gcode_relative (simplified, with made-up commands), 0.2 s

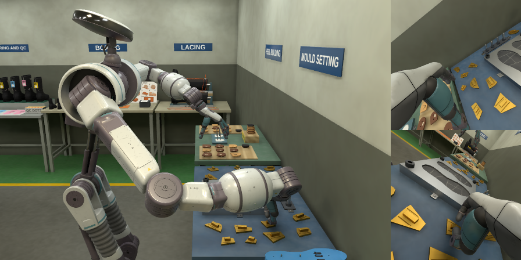R 719 -227 842, 0 0 -100, -3 100 0, 8, tips 24 38 134, 26 78 135, 9 54 93. L 512 364 1028, 0 1 -100, -100 -1 0, 119, tips 21 14 152, 30 -130 154, 6 -130 154. Base. Camera 439 -1426 1547, -2 97 -26, 100 1 -1

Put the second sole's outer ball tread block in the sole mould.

T1 G91 G1 X0.2 Y-0.4 Z-4.0 A0.0 B0.0 C0.0 S7.9
